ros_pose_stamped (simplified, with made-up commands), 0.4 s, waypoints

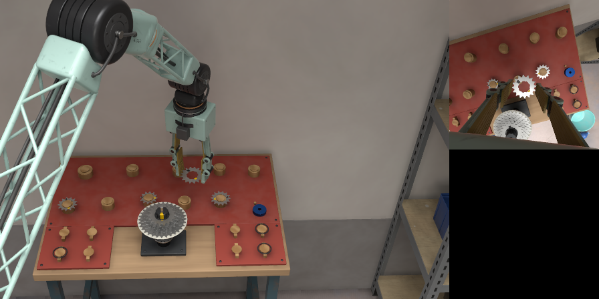R 772 -422 152, 3 -1 -100, -41 -91 0, 67. Base. Camera -514 -428 1343, 76 -5 -65, -4 -100 3
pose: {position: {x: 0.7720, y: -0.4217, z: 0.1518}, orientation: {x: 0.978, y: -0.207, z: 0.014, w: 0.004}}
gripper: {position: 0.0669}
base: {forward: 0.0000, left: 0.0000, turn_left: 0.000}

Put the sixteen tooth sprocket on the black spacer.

pose: {position: {x: 0.6709, y: -0.3633, z: 0.1900}, orientation: {x: 0.903, y: -0.429, z: 0.000, w: 0.000}}
gripper: {position: 0.0565}
